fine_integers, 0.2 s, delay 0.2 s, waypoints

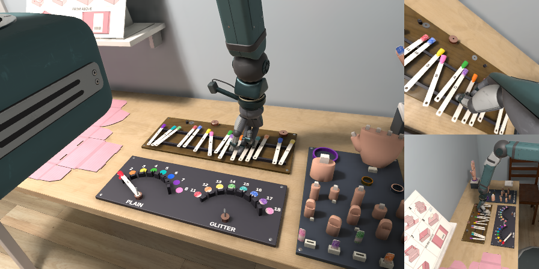R 518 -119 817, -53 12 -84, 82 -20 -54, 0, tips 44 44 120, 21 45 120, 5 40 64. Base. Camera -45 -256 1273, 76 33 -56, 34 -93 -9
51821,-11859,81712,-20834,-16458,4864,0,4354,4393,11998,2069,4472,11968,510,3985,6411,0,0,0

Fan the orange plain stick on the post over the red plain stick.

51822,-11857,82121,-20770,-16566,4800,0,4172,4533,11967,2070,4577,11970,510,3986,6401,19,0,10
